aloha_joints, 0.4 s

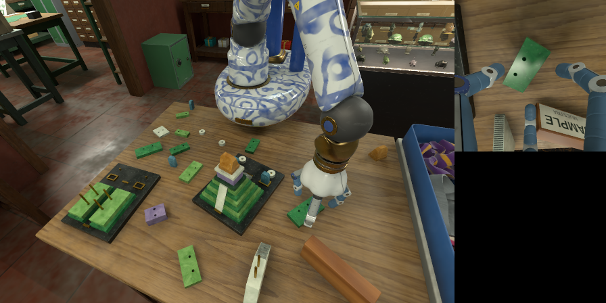R joints -27 45 13 99 -15 38 -7, 446 286 854, -1 0 -100, 58 81 -1, 76, tips 0 -46 147, 40 23 146, -40 23 146. Torso joints 571. Base. Camera 777 231 1318, -65 -31 -69, -37 93 -7
[-0.469, 0.793, 0.224, 1.730, -0.257, 0.656, -0.115, 0.54, 0.000, -0.046, 0.147, 0.040, 0.023, 0.146, -0.040, 0.023, 0.146, 0.571, 0.000, 0.000, 0.000]

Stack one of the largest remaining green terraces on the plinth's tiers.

[-0.470, 0.801, 0.221, 1.732, -0.259, 0.642, -0.115, 0.54, 0.000, -0.047, 0.147, 0.039, 0.023, 0.146, -0.039, 0.023, 0.146, 0.571, 0.000, 0.000, 0.000]
